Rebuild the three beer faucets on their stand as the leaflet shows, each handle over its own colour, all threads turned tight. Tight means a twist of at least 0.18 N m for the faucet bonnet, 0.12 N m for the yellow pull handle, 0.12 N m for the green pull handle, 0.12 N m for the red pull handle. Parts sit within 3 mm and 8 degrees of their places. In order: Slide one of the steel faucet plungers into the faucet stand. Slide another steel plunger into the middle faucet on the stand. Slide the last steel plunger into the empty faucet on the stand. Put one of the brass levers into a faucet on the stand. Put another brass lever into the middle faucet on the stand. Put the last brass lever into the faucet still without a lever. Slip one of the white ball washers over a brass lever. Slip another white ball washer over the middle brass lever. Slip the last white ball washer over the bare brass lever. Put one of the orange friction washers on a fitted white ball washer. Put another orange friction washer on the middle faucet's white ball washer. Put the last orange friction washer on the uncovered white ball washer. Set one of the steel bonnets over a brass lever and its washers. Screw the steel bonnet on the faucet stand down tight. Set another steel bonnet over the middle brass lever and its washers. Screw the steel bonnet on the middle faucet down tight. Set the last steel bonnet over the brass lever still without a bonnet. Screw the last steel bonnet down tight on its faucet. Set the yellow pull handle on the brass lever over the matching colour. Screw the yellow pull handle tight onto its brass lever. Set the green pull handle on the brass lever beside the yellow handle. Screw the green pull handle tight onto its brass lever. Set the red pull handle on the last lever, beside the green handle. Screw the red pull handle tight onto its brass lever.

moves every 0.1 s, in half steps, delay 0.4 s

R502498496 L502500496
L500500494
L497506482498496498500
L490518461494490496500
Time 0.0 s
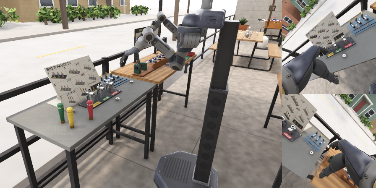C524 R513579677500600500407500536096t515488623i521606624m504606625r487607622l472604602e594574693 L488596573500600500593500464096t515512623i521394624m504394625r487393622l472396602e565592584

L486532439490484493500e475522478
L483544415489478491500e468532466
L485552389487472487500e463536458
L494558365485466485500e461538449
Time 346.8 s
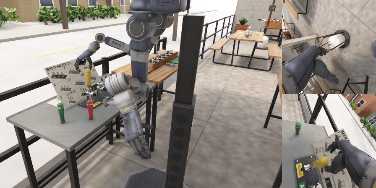C524 R410606575499600500405499470055t507509624i524579625m506579625r490540566l478539559e504586599 L509615403569569523522451584096t515512623i521394624m504394625r487393622l472396602e501598477

R476500499500478502500t501513500
R479500513500478500500t496514500
R487500523500480500500t494512500
R498500530500480502500t492506500
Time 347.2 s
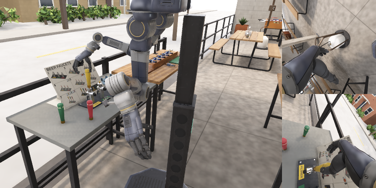C524 R408606569500600500410500455061t521503624i524579625m506579625r490540566l478539559e499584600 L509615402569569523522451584096t515512623i521394624m504394625r487393622l472396602e501598477

R512502531500478502500t490500500
R524502526500478500500t489494500
R533502516500478500500t490488501
R538502502500478500500t496484501
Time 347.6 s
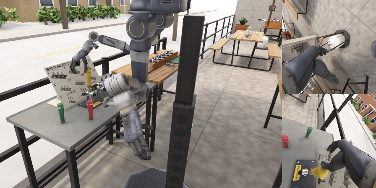C524 R404606571500600500419500442040t522524624i524579625m506579625r490540566l478539559e496580602 L508616402569569523522450584096t515512623i521394624m504394625r487393622l472396602e501598477

R539502488500478498500t501484501
R534502476500478498500t506488501
R524502469500480498500t510494501e500498502
R512502467498480500500t511500501e490492503
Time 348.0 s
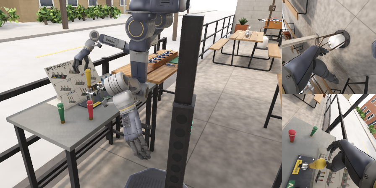C524 R409606574499600500429499429044t506520623i524579625m506579625r490540566l478539559e498580604 L508615403569569523522451584096t515512623i521394624m504394625r487393622l472396602e501598477

R500502468498478500500t510506501
R488502473500478500500t507511501
R479502483500480500500t502513500
R476500497500480500500t497516500
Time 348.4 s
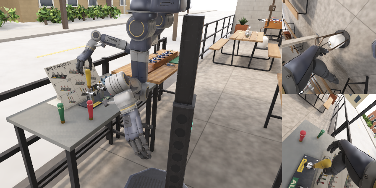C524 R413606570499600500441500419062t512502624i524579625m506579625r490540566l478539559e498580605 L509615403569569523522451584096t515512623i521394624m504394625r487393622l472396602e501598477

R477500509500478502500t495514500
R485502523500478502500t491508500
R496502532500478500500t490500500
R510502533500478500500t488494501
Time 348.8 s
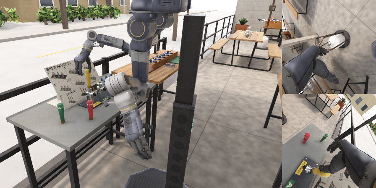C524 R411606565500600500455501411051t528513624i524579625m506579625r490540566l478539559e491576604 L509615402569569523522451584096t515512623i521394624m504394625r487393622l472396602e501598477

R522502531500478500500t488488501
R516504535t491483502
R510504537t497479502
R522504529t501484501
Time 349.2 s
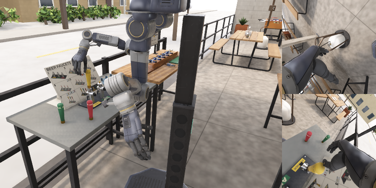C524 R408606568500600500470500405034t518530622i524579625m506579625r490540566l478539559e487572605 L508616402569569523522450584096t515512623i521394624m504394625r487393622l472396602e501598477

R535504518t505497500
R528504508t506503500
hold
hold
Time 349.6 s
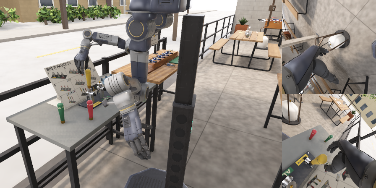C524 R411607576500600500475500403053t509511624i524579625m506579625r490540566l478539559e489572607 L509615403569569523522451584096t515512623i521394624m504394625r487393622l472396602e501598477

hold
Rt500504500i500496500m500496500
R504498500t500512500i500488500m500489500
Rm500489500
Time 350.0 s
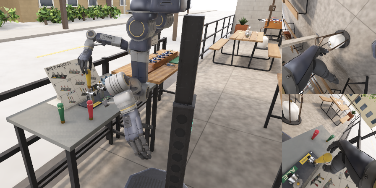C524 R415608576500600500475500403050t515514624i524579625m506579625r490540566l478539559e492574608 L509615402569569523522451584096t515512623i521394624m504394625r487393622l472396602e501598477

Rt500511500i500490500m500490500
Rt500502500i500496500m500496500
Rt501504499i499498499
Rt502519495i498492498m500493497r500501498l501500498
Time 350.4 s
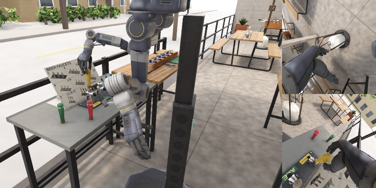C524 R415608576500600500475500403032t515523624i524569625m506570625r490540566l478539559e492574608 L509615403569569523522451584096t515512623i521394624m504394625r487393622l472396602e501598477

Rt504532488i498486495m499486494r500500497
R502500500500504500500t504535486i498483494m499484493r500500497l501500497
R502500500500536500500t504535486i497481494m499483493r500500497
R502498500500570500500i497481494r500500497l500500498
R502498500500584502500m500483493r500500497l500500498
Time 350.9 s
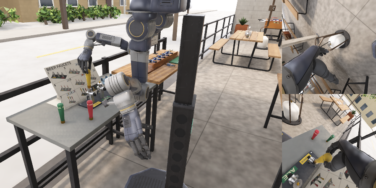C524 R415608576500600500475500403025t515526624i524567625m506566625r490540564l479540558e492574608 L509615403569569523522451584096t515512623i521394624m504394625r487393622l472396602e501598477

R502500500500580502500t508532488i498483495m500484494r500500497l500500498
R500498502500550502500t510528490i498486496m500485494l500501498
R500498502500518500500t511524493i497489497m499488496r500501498l500501498e510504501
R500498502500504500500t512520494i497492497m499490496r499501498l500501498
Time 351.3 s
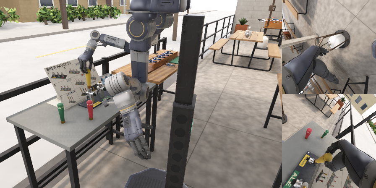C524 R415608576500600500437500422024t510527624i524565625m506567625r491540560l479540555e501582605 L509615402569569523522451584096t515512623i521394624m504394625r487393622l472396602e501598477

Rt513516496i497494498m499491497
R500498502500508500500t513513497i498495498m499493497r499501499l500501499
R500500502500540500500t513514497m499492497l500501499
R502500498500568500500t511519495i498490497m499491497r500502499
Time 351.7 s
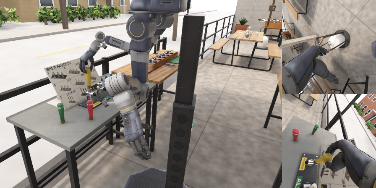C524 R415608576500600500422500438025t509526624i524565625m507567625r490541558l479541552e505584604 L509615402569569523522451584096t515512623i521394624m504394625r487393622l472396602e501598477

R506498496500550500500t510527491i497484496m500490497
R506498492500518500500t511532488i497481494m500490496
R505498490500504500500t511530488
Rt512527490i497482494m500492497
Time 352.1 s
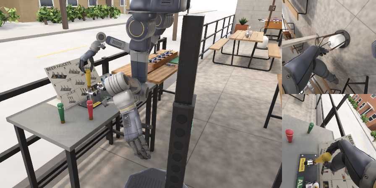C524 R414608577500600500408500462023t512527624i524567625m506563624r490542556l478542551e508587600 L508615403569569523522451584096t515512623i521394624m504394625r487393622l472396602e501598477

Rt512523492i497485495m500494497
R502498498500500500500t512518494i497487496m500496498
hold
Rt513519494
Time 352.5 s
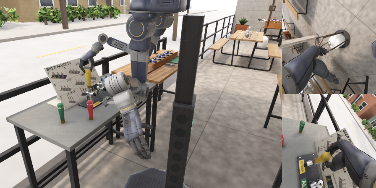C524 R414608578499600500405499470021t511528624i524567626m506562624r490543556l478542551e508588599 L509615403569569523522451584096t515512623i521394624m504394625r487393622l472396602e501598477

Rt512519494m499497499
R502498500
hold
hold
R502498496m500499500
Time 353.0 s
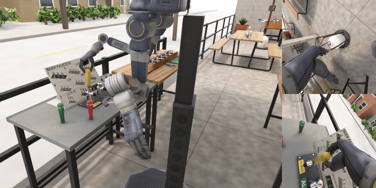C524 R414608578499600500405499470022t513528624i524568625m506562623r490543556l478542551e508588599 L509615403569569523522451584096t515512623i521394624m504394625r487393622l472396602e501598477

R502498498500500500500
hold
hold
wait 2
Rt506511497i499492498m501500500
